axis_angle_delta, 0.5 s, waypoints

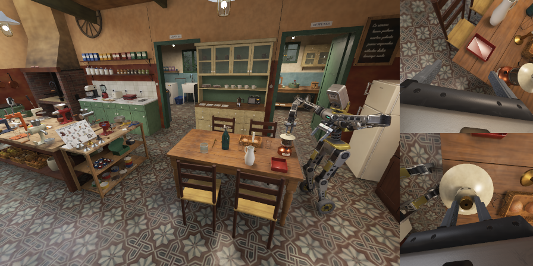R 496 -49 287, 0 0 -100, 100 -9 0, 38. L 457 319 398, 53 0 -85, -1 -100 0, 110. Base. Camera 1535 1621 1084, -2 -91 -41, -100 4 -3

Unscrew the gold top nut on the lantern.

right position: 0.0 0.0 -0.1; rotation: 0.00 -0.01 1.00 3.3; gripper: 1.9
left position: -0.1 0.0 0.0
base: 0.0 0.0 0.0
